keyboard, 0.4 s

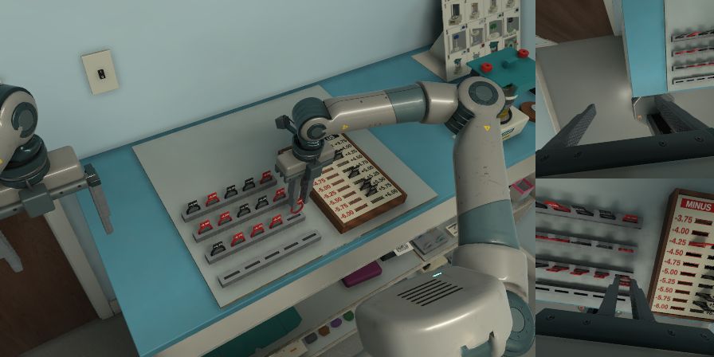R 118 827 680, 0 100 0, 86 0 52, 23. L -293 590 384, 0 100 0, 85 0 52, 128. Base. Camera 917, 4 74 67, 100 -5 0

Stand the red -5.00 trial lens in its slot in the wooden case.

R> d64 r27 w58 x23
